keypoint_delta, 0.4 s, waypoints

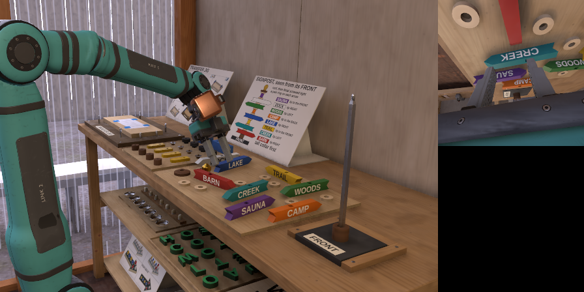R 14 369 1242, 38 84 -38, 71 -1 70, 46. Camera 1288, 0 26 97, 100 -1 0

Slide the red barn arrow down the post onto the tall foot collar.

R437521592489505506491505504
